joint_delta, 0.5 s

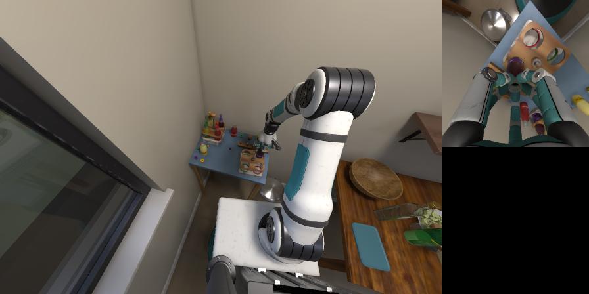R joints 1 33 113 -2 34 -66, 542 -12 185, 0 -2 -100, 41 91 -2, 19, tips 0 -18 144, 17 -6 145, 10 13 144, -10 14 144, -17 -6 144. Torso joints 862. Base. Camera 13 194 945, 55 6 -83, 10 -99 0

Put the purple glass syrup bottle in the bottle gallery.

R502557492498451501485t500509495i484505491m492487491r508487491l516506491 B500500500
